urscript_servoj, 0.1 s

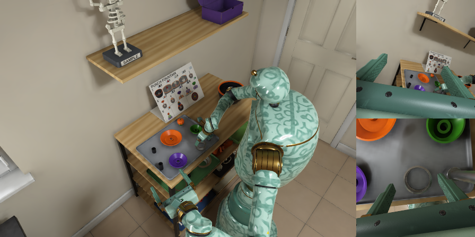R joints 45 37 -78 119 69 -119 -37, 369 -158 78, 31 -15 -94, -45 -89 0, 87. L joints -4 55 51 112 -82 83 -51, 383 422 498, 70 -71 -7, -69 -70 16, 110. Torso joints 456. Base. Camera 182 870 1289, 22 -68 -70, -96 -27 -4
servoj([0.7867, 0.6373, -1.3620, 2.0766, 1.2106, -2.0744, -0.6452]) # right
rq_move(54) # right
servoj([-0.0728, 0.9526, 0.8888, 1.9523, -1.4341, 1.4467, -0.8896]) # left
rq_move(0) # left
set_torso([0.456])
set_base([0.000, 0.000, 0.0000])

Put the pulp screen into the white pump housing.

servoj([0.7837, 0.6377, -1.3630, 2.0728, 1.2033, -2.0671, -0.6497]) # right
